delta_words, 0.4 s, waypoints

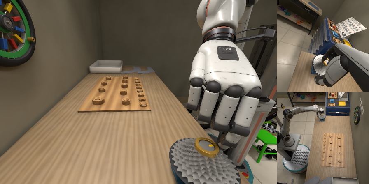R 186 184 231, 0 100 0, -26 0 -96, 48, tips 22 16 177, 24 108 178, 9 62 105, -14 57 94, -30 55 84. Base. Camera 319, 1 39 92, 100 -3 0

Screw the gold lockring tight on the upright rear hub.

R left 34 up 5 near 25 tipaway 0 close 5t500509492i497509499m500500500r500500500l501500499 B500500500
